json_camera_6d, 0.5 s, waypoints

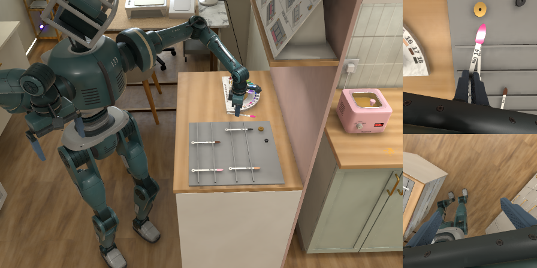R -376 27 986, 1 73 68, -68 50 -53, 110. L 169 -99 1714, 1 74 67, -22 66 -72, 7. Base. Camera 1191, -1 -73 -68
{"right": {"position": [-0.376, 0.027, 0.986], "rotation": [0.729, 0.460, -0.507, -0.685, 0.499, -0.531], "gripper": 0.110}, "left": {"position": [0.169, -0.099, 1.714], "rotation": [0.976, 0.140, -0.164, -0.216, 0.660, -0.720], "gripper": 0.007}, "base": [0.000, 0.000, 0.000]}

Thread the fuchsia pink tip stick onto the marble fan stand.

{"right": {"position": [-0.376, 0.027, 0.986], "rotation": [0.729, 0.460, -0.507, -0.685, 0.499, -0.531], "gripper": 0.110}, "left": {"position": [0.178, -0.190, 1.794], "rotation": [0.889, 0.304, -0.343, -0.458, 0.604, -0.652], "gripper": 0.000}, "base": [0.000, 0.000, 0.000]}
